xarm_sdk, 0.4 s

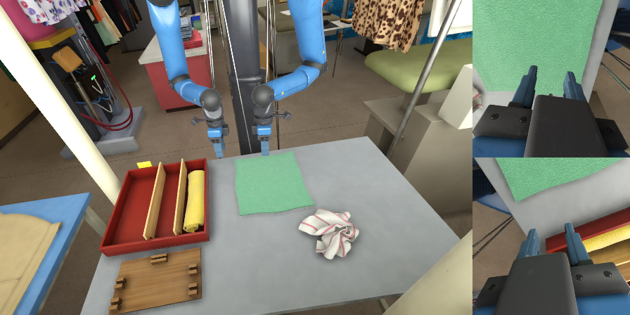R 260 -55 115, 7 1 -100, 99 12 7, 42. L 235 125 116, 6 1 -100, -99 -13 -6, 44. Base. Camera 934 233 708, -71 -24 -66, -22 97 -12
right.set_servo_cartesian([259.9, -54.5, 115.4, 176.1, -0.2, 96.9])
right.set_gripper_position(384)
left.set_servo_cartesian([235.1, 125.2, 116.4, -176.3, 0.1, -82.4])
left.set_gripper_position(397)
base.move(0.0, 0.0, 0.0)

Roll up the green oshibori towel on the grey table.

right.set_servo_cartesian([256.6, -52.2, 116.7, 175.9, 0.0, 96.9])
left.set_servo_cartesian([232.1, 127.4, 116.8, -176.1, -0.1, -82.4])
base.move(-51.8, 29.3, 7.4)
